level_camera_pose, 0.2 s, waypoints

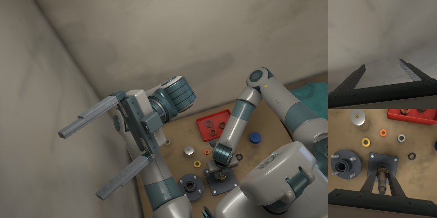R 70 1296 413, 0 100 0, 97 0 26, 43. L -212 433 169, -62 -30 -73, 25 80 -54, 128. Camera 1379, -14 84 53, 99 16 0
R517824353500600500597500526043 L447608292438470427525580446128

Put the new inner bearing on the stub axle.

R518827353500600500597500526033
